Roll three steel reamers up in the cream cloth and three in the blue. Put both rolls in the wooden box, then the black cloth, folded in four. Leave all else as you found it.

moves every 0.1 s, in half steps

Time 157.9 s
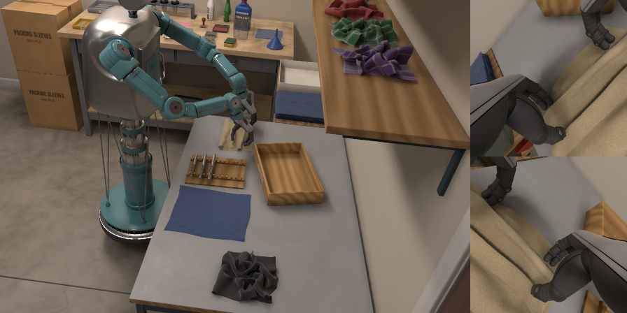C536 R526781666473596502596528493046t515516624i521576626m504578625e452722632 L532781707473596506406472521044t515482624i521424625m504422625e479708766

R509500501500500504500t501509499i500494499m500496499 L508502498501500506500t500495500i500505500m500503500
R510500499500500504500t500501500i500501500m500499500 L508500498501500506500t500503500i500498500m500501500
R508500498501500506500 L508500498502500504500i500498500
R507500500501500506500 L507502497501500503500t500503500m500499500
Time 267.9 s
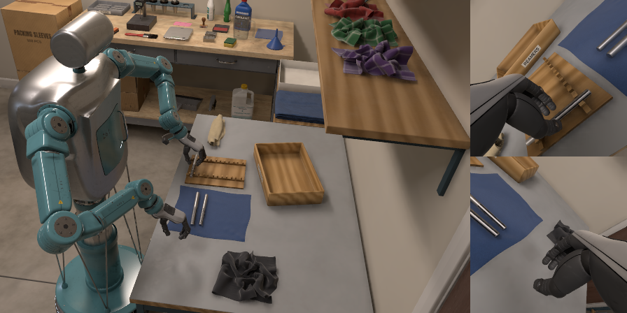C536 R466766499500600500600500493030t515524625i521569625m504570626e399707441 L475777614500600500400500510020t515471624i521436625m504436625e432702682

L499516502
L498516499
L500516500
L500512500
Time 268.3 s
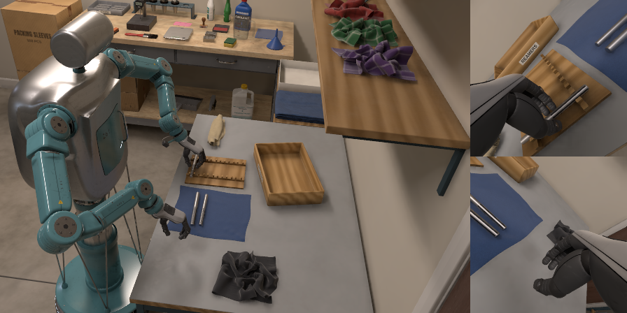C536 R466766499500600500600500493030t515524625i521569625m504570626e399707441 L475780614499600500400499510020t515471624i521436625m504436625e432704682

L500508500e507500497
hold
hold
hold
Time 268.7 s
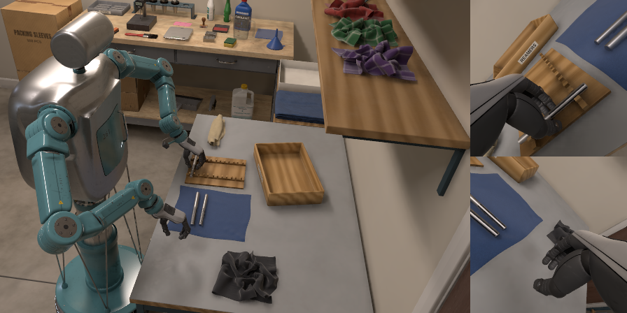C536 R466766499500600500600500493030t515524625i521569625m504570626e399707441 L475782614500600500400500510020t515471624i521436625m504436625e432703681

hold
Lt500495500i500505500m500505500
hold
Lt500495500i500505500m500505500
Lt500495500i500505500m500505500
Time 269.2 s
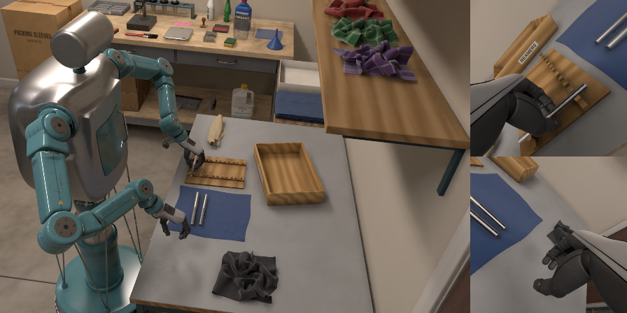C536 R466766499500600500600500493030t515524625i521569625m504570626e399707441 L475782614500600500400500510010t515466624i521441625m504441625e432703681

Lt501493498i500505498m500503499
Lt502484494i499511496m500505497
L500500500t501489496i499507497m500503498
Lt501488495i499508497m501504498
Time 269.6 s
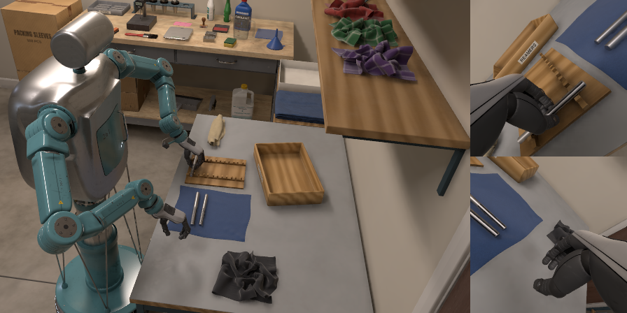C536 R466766499500600500600500493030t515524625i521569625m504570626e399707441 L475782614499600500400499510000t516458622i521446624m504444624e432704681

Lt501490496i500508497
Lt501490496m500503499
Lt501489496i500510496m500503499
hold
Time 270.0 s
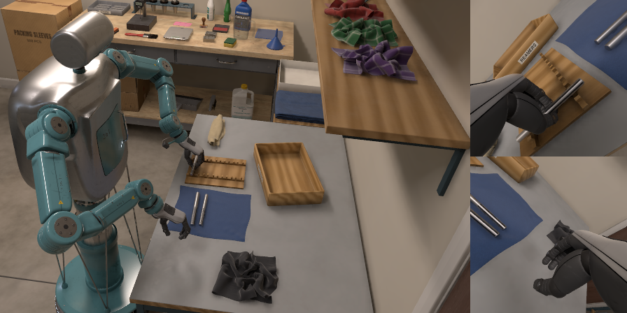C536 R466766499500600500600500493030t515524625i521569625m504570626e399707441 L475782614500600500400500509000t516457622i521447624m504447623e432704681

Li499508497
L500498500t501492497i499507497
L500494500t501493498i499506498m500501500
L500490500t501494498
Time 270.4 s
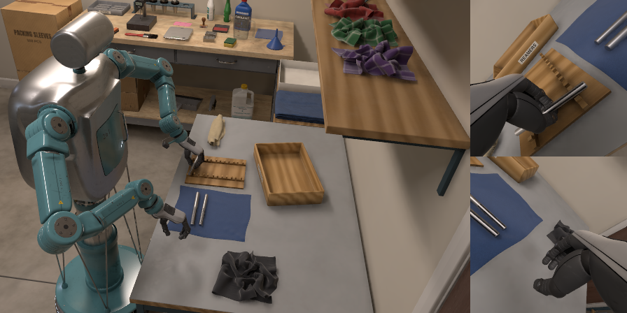C536 R466766499500600500600500493030t515524625i521569625m504570626e399707441 L475781614500600500400500510000t515456622i521447624m505447623e432703681

L500486500t501495498i499505498
L500482500t501496498i499505498
L500480500t501497499i500504499m500500501
L502482497t501498500i500503499m500499501
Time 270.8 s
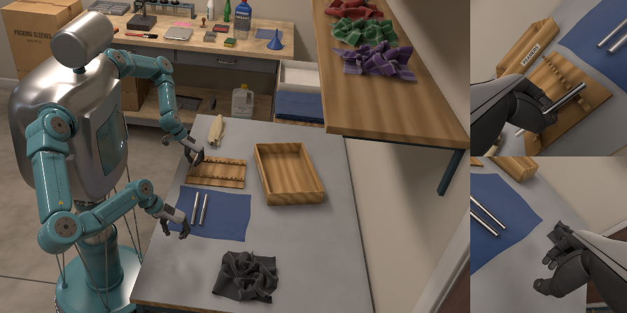C536 R466766499500600500600500493030t515524625i521569625m504570626e399707441 L475779614500600500400500509000t515457622i521447624m504447623e432702682

L501484494
L503484488t501498500
L505482480t501500500i500502500
L507482474t501501500i500501500
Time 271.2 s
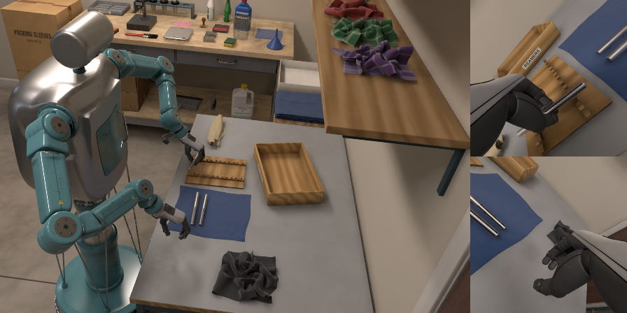C536 R466766499500600500600500493030t515524625i521569625m504570626e399707441 L475775611500600500400500510000t515458623i521447625m504446625e434702681

L507484469i500501500m500499500
L509488466500502500500t500501501
L510492464i499500500
L512494462t500501500i500499500
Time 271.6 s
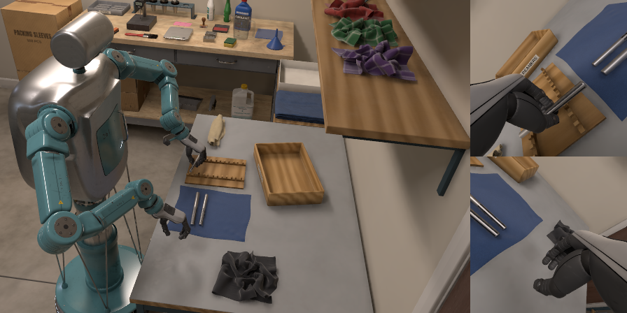C536 R466766499500600500600500493030t515524625i521569625m504570626e399707441 L477772604499600500401499510000t515460624i521447625m504445625e438704677

L512496458
L516500451501502498500e531514458
L522502445e535514451
L525502438500504500500t500498500i500502500
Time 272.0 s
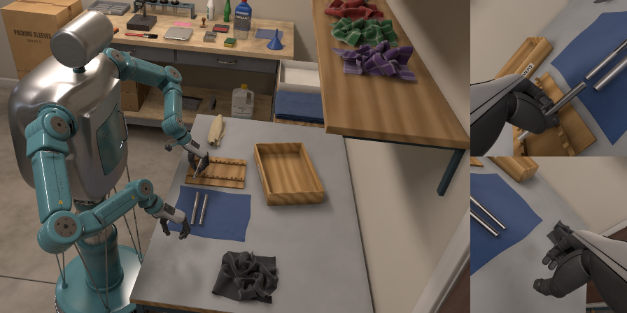C536 R466766499500600500600500493030t515524625i521569625m504570626e399707441 L481772594500600500401500511001t515461624i521445625m504445625e444708668

L526502431t500496499i500503499m500501500
L527500430500504500500m500502500
L530500429t501498500m500501500
L530502429498504499500t501499500i499501500
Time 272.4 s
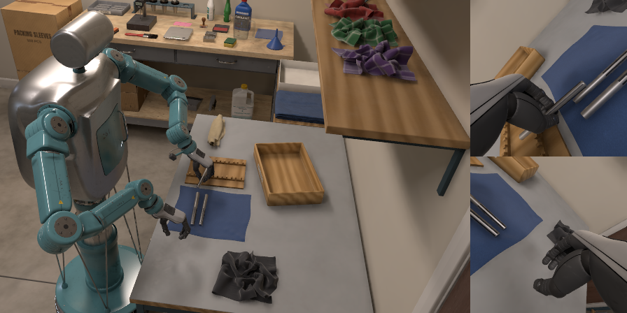C536 R466766499500600500600500493030t515524625i521569625m504570626e399707441 L486772581500600501401500514000t515460624i521447625m504445625e451712655

L527504430e527508434
L525504433498504499500t500499500i499500500e523504437
L522502438i500501500e518504441
L518502445500502500500t500499500
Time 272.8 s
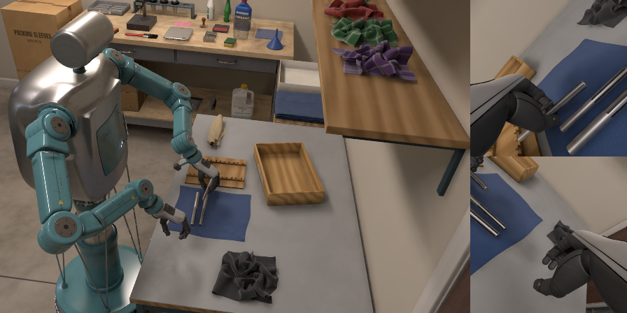C536 R466766499500600500600500493030t515524625i521569625m504570626e399707441 L492773565500600500401500516001t515461624i521445625m504445625e455713641

L514504455t500500499i500501500
L512504462
L507506469498502499500
L505506473
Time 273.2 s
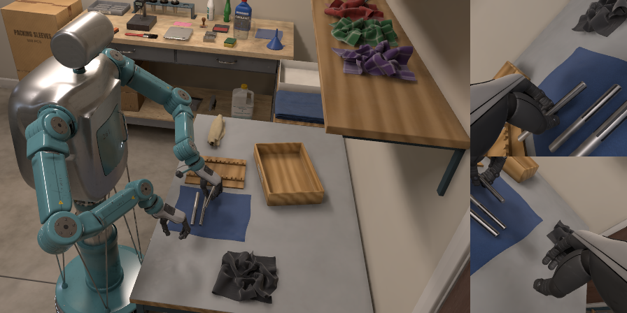C536 R466766499500600500600500493030t515524625i521569625m504570626e399707441 L495775556500600500402500517001t515462624i521446626m504445625e456715632

L504508474
L503510476501502498500
L502512478t500499500
L501512479
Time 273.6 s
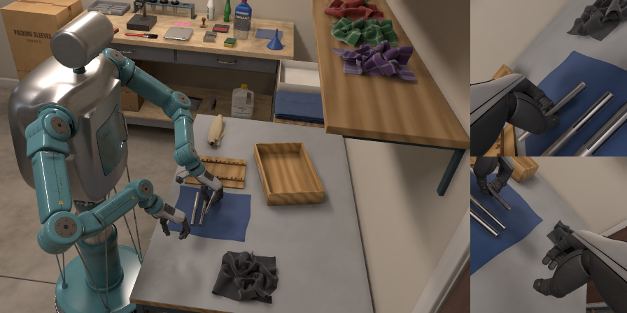C536 R466766499500600500600500493030t515524625i521569625m504570626e399707441 L496777551500600500402500518002t515462624i521446626m504445625e456716627

L502512482
L503512488
L500512493
L500512496
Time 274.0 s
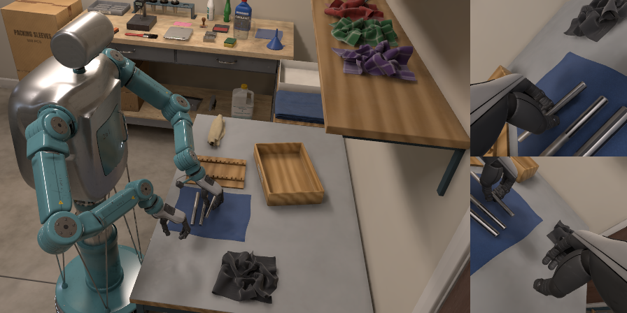C536 R466766499500600500600500493030t515524625i521569625m504570626e399707441 L496780548500600500402500518002t515462624i521446626m504445625e455717623

L501512498
L500512500
L500512500
L500510500
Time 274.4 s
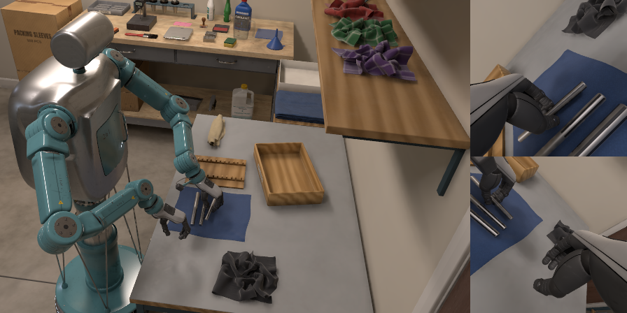C536 R466766499500600500600500493030t515524625i521569625m504570626e399707441 L496782548500600500402500518002t515462624i521446626m504445625e455718623

L500508500e501496498
hold
L500500500
hold
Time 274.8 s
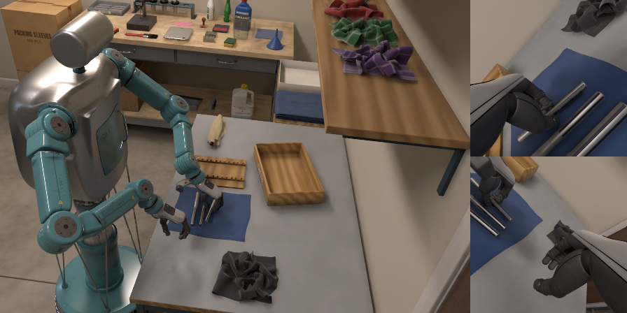C536 R466766499500600500600500493030t515524625i521569625m504570626e399707441 L496784548500600500402500518002t515462624i521446626m504445625e455717622

L500500500
hold
Lt500499500
Lt499500500
Lt500501500i500499500m500499500
Lt500502500i500498500m500498500
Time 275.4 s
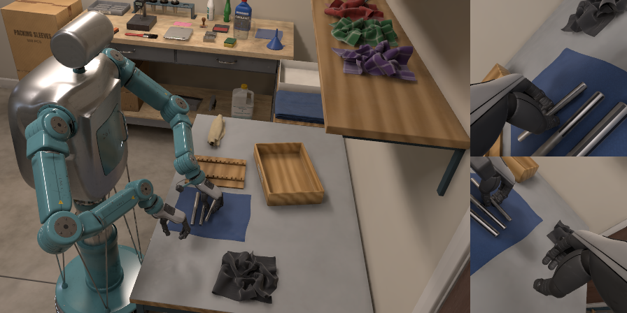C536 R466766499500600500600500493030t515524625i521569625m504570626e399707441 L496784548500600500402500518002t515463624i521446626m504445625e455717622

Lt500503500i500497500m500497500
Lt500503500i500497500m500497500
Lt500506500i500492500m500493500
Lt501506500i500492500m500495500
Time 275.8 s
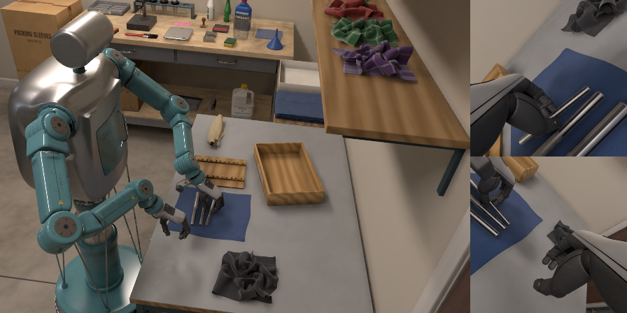C536 R466766499500600500600500493030t515524625i521569625m504570626e399707441 L496784548500600500402500518012t515468624i521440626m504440625e455717622

Lt501504500i500495500
Lt500501500i501500500
Li500502500
Lt500499500
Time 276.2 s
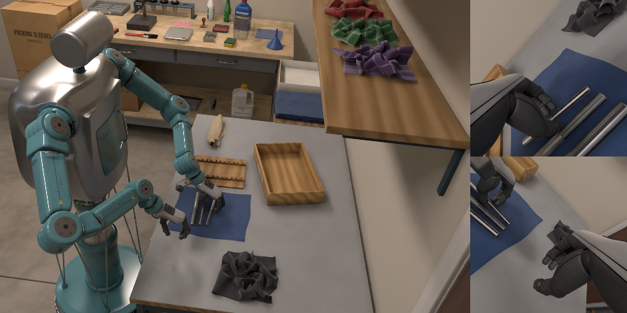C536 R466766499500600500600500493030t515524625i521569625m504570626e399707441 L496784548500600500402500518019t515471624i521437626m504437625e455717622

Lt500499500
Lt500499500
hold
hold
R501500503t500499500i500501500m500501500 L500496500t500505500i500494500m500494500
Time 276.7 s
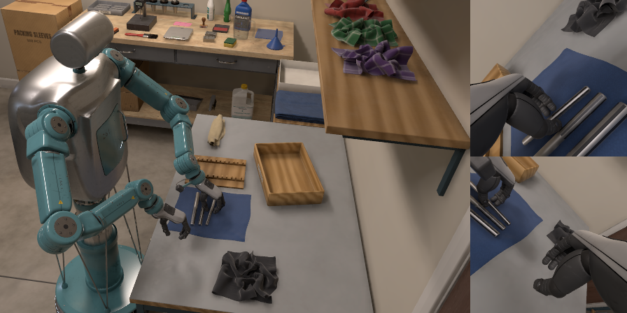C536 R466766499500600500600500493030t515524625i521569625m504570626e399707441 L496784548500600500402500518017t515470624i521437626m504437625e455717622

R500502507 L500488500t500507500i500492500m500492500
R497504512 L500480500m500494500
R496506518 L500476500
R496506521e513508510 L500476500
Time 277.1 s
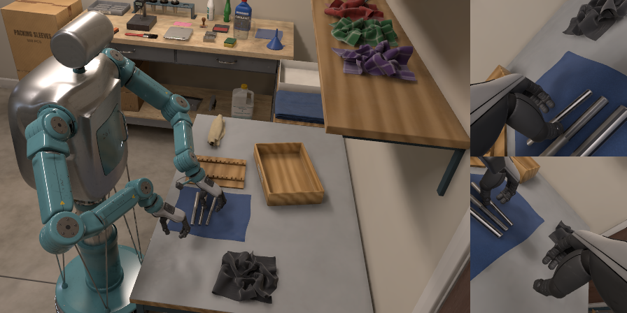C536 R465767502500600500600500493031t515524625i521570625m504570626e400708443 L496780548500600500402500518031t515476624i521430626m504430625e455716623

R496506521 L499478502
R496506521 L496484507
R496508526 L489486514
R497508528 L480488525499502502500
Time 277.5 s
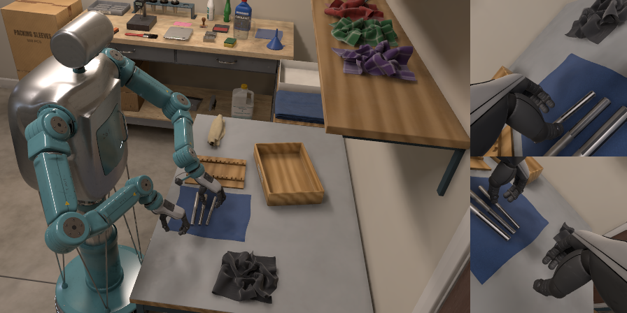C536 R464768507500600500600500493031t515524625i521570625m504570626e402711445 L495776550501600500402500518032t515476624i521429626m504430625e456715626

R495510530 L474490534
R495510530 L471494539
R497510528 L470496538
R497510528 L468500537e495498539
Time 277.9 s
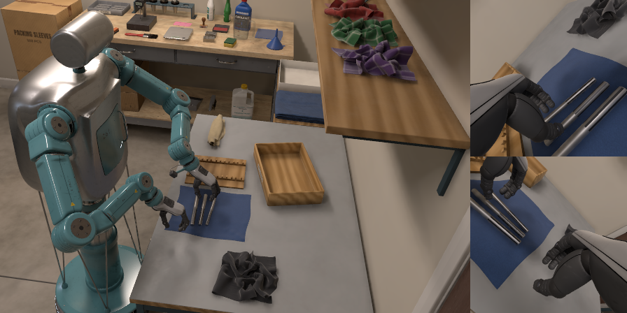C536 R464770512500600500600500493031t515524625i521570625m504570626e404715450 L490774556500600500402500519032t515476624i521429626m504430625e455716635

R497512528 L469502535
R495514530 L468504537500502500500
R495516530 L462508538
R495516530 L461508540
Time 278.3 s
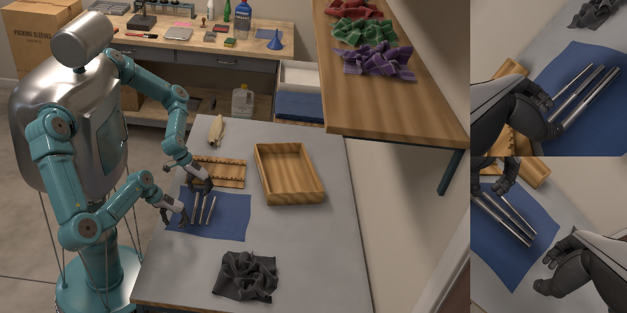C536 R463773519500600500600500493031t515524625i521570625m504570626e406720454 L481775565500600499402500520032t515476624i521429626m504430625e452716643

R495514530499500497500 L461508540501500498500
R497514528e511514521 L462510538
R496514526 L465510534
R498512522 L470508529500502500500
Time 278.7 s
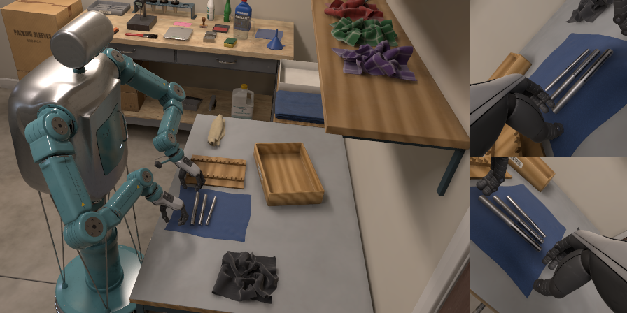C536 R462776525501600500600499493031t515524625i521570625m504570626e408723459 L474777573501600500402501520032t515476624i521429626m504430625e448717651

R497512520 L475506525e490496524
R499508513 L481506519e494496517
R499506509501500498500 L488504511
hold
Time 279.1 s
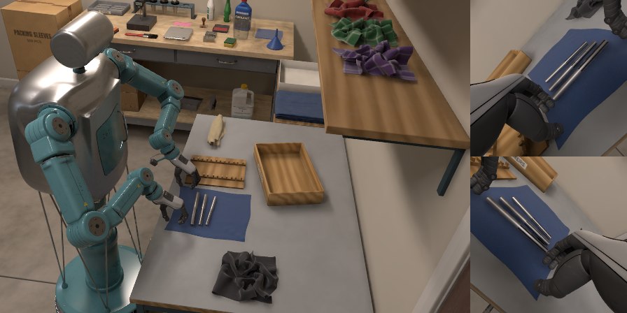C536 R462778528501600500600499493031t515524625i521570625m504570626e409725462 L469778577501600500402501521032t515476624i521429626m504430625e446717655

L499500502
hold
hold
R500502500 L500502500
R500504500 L498506499
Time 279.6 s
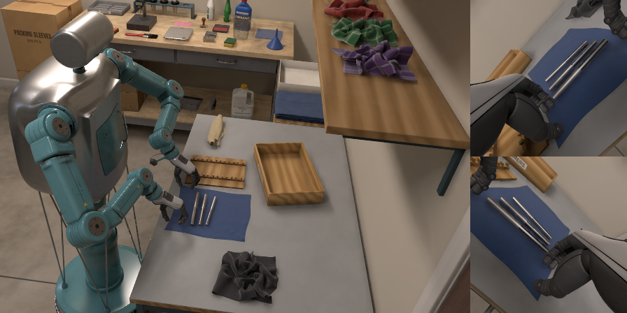C536 R462779528502600500600498493031t515524625i521570625m504570626e409725462 L469778578501600500402501521032t515476624i521429626m504430625e446717656

R500510500 L498510499
R500512500 L500514500
R501514503 L500516500
R501516503 L498516499
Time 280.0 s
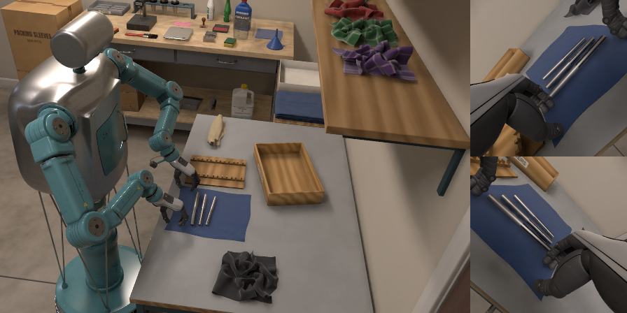C536 R462781529502600500600498493031t515524625i521570625m504570626e408726462 L469781577501600500402501521032t515476624i521429626m504430625e445718655

R500516500 L498516499
R500514500 L498514499
R499510502 L500510500
R499508502 L500508500
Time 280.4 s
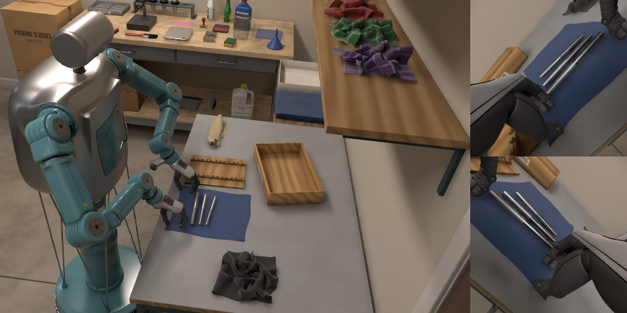C536 R462784529502600500600498493031t515524624i521570625m504570626e407727463 L469784577501600500402501521032t515476624i521429626m504430625e445719655

hold
hold
hold
R503504499t501505500i500495500m500494500 L504504500t500495500i500506500m500505500
R506504499 L507504500
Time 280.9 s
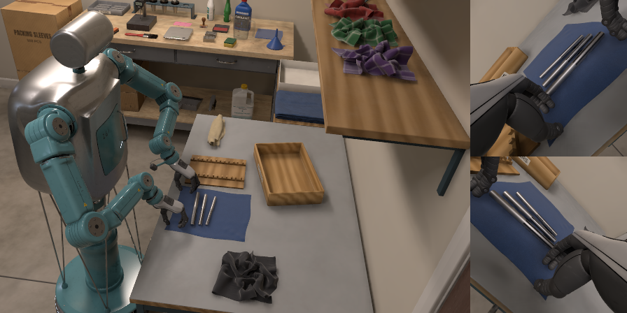C536 R462784529502600500600499493027t515526624i521568625m504568626e408727463 L469784577501600500402501521027t515475624i521432626m504432625e445719655

R508504498i500495500m500494500 L507504500i500506500m500505500
R508504498t500505500i500495500m500495500 L506504501t500496500i500505500m500505500
R508504498t500502499i500498499m500498499 L506504501t500496500
R507504497t501509498i500494498m500497498 L506504501t501500500m500501500
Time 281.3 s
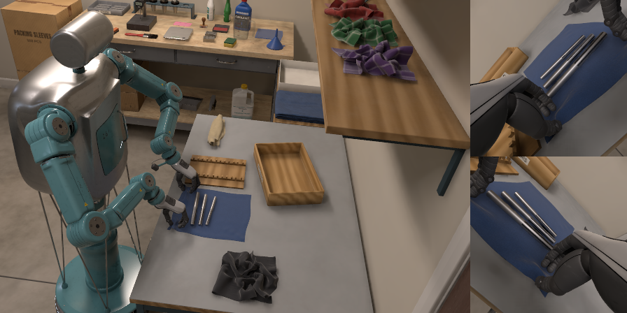C536 R463784529501600500600499493018t515530624i521563625m504562626e408727463 L471784577501600499402501521018t515471624i521437626m504438625e445719654

R506504499t501514496i500491497m500495498 L504504500t501494499i500506498m500502499
Rt501514496i500491498 Lt501489497i500509497m500504498
Lt501487496i500509497m500505498
Rt500504499m500498499 Lt501492498
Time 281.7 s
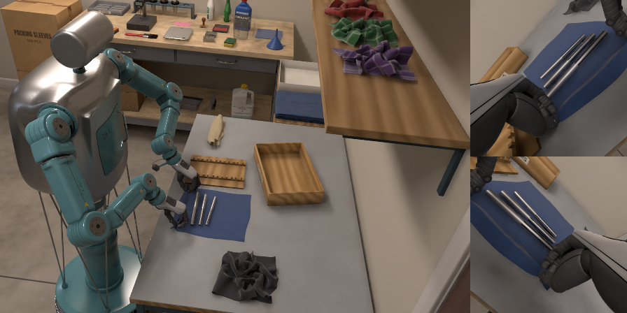C536 R464784529502600500600498493000t516541621i521555623m504558624e408727464 L471784577501600500402501521002t516461621i521446623m504442623e445719654

Rt500501500i499499500m500499500 Lt500498500i500501500m500501500
Rt500498501i499500500m500500501 Lt500501501i500500501
Rt500497501i500501500 Lt500503501i500499501m500499501
Rt500496502i500501501 Lt500503501
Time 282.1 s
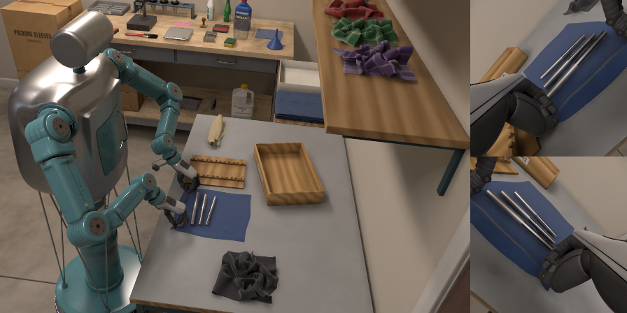C536 R464784529502600500600498493002t516540622i520556624m504557624e408727464 L471784577501600500402501521002t515461622i521446624m504442624e445719654

Rt500496502i500502501 Lt500503501m500500501
Lt500503501i500499501
Lt500503501
Rt500497501m500500501
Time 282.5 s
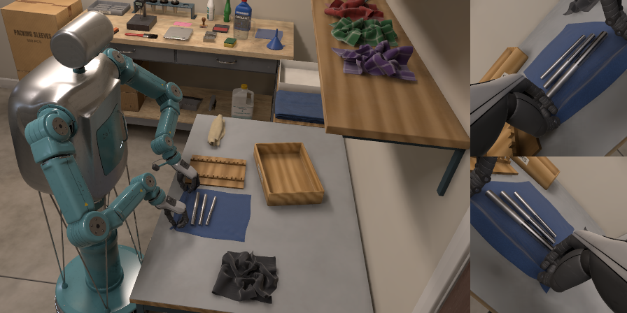C536 R464784529502600500600498493005t516537623i520558625m504558624e408727464 L471784577501600500402501521006t515465623i521445625m504443625e445719654

Rt499495501i501503501m500503501
Rt499493501i501504501m500504501
Rt499493501m500504500
Rt499494501m500503500
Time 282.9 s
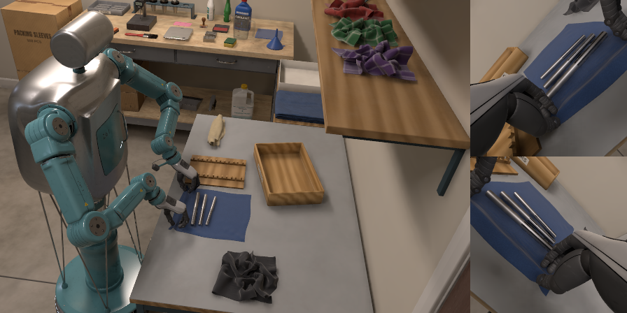C536 R464784529502600500600498493013t515533624i521561625m504561625e408727464 L471784577501600500402501521006t515465624i521445625m504442625e445719654

Rt500495501
hold
R500504500t500496501
R503506499m500499500 L503504499
